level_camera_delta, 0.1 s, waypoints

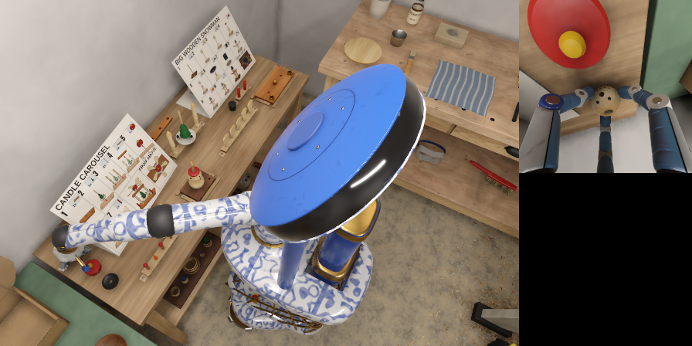R -665 1256 411, -36 93 9, -90 -32 -30, 41, tips 0 -28 147, 25 15 147, -25 14 147. Base. Camera 1281, 0 86 51, 100 0 0

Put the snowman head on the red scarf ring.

R500500500500500500483t500514494i483490492m517490492 B500500500
